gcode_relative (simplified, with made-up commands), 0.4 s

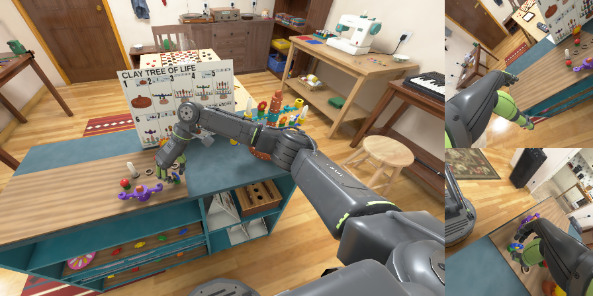R 483 22 47, 1 0 -100, -39 92 -1, 26, tips 15 27 124, 23 68 125, 6 68 125, -10 40 66, -21 39 59. L 377 398 265, 1 0 -100, -100 0 -1, 96, tips 15 12 123, 21 -106 124, 4 -106 125, -13 -107 122, -28 -104 102. Base. Camera 99 -22 533, 67 -21 -71, -30 -95 0

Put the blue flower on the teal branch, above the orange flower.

T1 G91 G1 X0.6 Y-0.2 Z0.4 A0.0 B0.0 C0.0 S18.1
T1 M100 (thumb) -0.1 4.4 -0.1
T1 M100 (index) 0.0 -4.2 -0.1
T1 M100 (middle) 0.0 -5.9 -0.5
